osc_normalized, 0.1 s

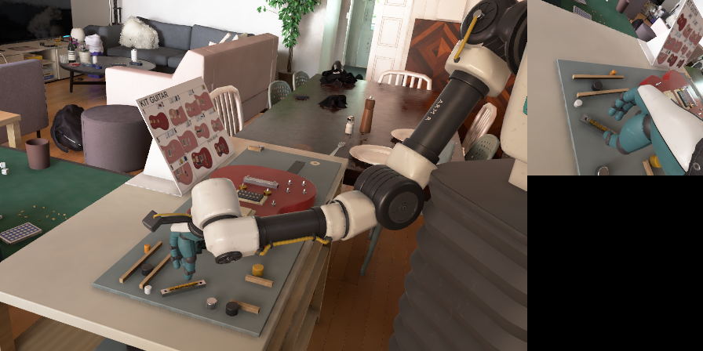R 509 -315 64, 0 0 -100, 14 -99 0, 26, tips 15 27 124, 24 68 125, 7 68 125, -10 40 66, -22 39 59. Base. Camera 655 433 604, -34 -85 -40, -94 33 9

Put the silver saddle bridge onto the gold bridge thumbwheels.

[-0.001, 0.000, -0.064, 0.000, 0.000, 0.000, 0.60, 0.000, 0.038, -0.001, 0.000, -0.022, -0.006, 0.000, -0.016, 0.003, 0.000, 0.000, -0.014, 0.000, 0.000, 0.000, 0.000, 0.000, 0.000]
